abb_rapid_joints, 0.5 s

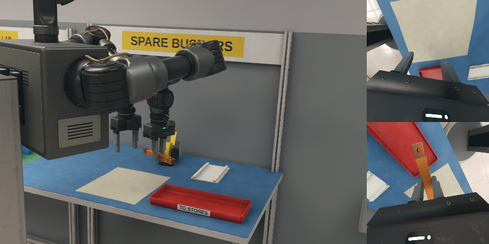R joints 99 -1 -109 98 -70 6 99, 456 1 1052, 0 0 -100, -100 0 0, 21. L joints 103 20 -116 123 -65 -1 100, 422 152 1051, 0 0 -100, 100 0 0, 70. Torso joints 881. Base. Camera -444 -1055 1514, 67 70 -23, 73 -69 4
T_ROB_R: MoveAbsJ [98.9,-1.5,-109.0,98.3,-69.7,6.2,99.4], vmax, fine, tool0;
T_ROB_R: g_MoveTo 20.6;
T_ROB_L: MoveAbsJ [103.0,20.3,-116.3,122.9,-65.3,-1.2,99.6], vmax, fine, tool0;
T_ROB_L: g_MoveTo 70.0;
Set_torso [880.9];
Set_base [0.0,0.0,0.0];

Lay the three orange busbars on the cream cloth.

T_ROB_R: MoveAbsJ [99.0,-1.5,-109.0,98.4,-69.7,6.2,99.5], vmax, fine, tool0;
T_ROB_R: g_MoveTo 0.4;
T_ROB_L: MoveAbsJ [103.0,20.3,-116.3,122.9,-65.3,-1.2,99.7], vmax, fine, tool0;
Set_base [0.0,0.0,3.8];
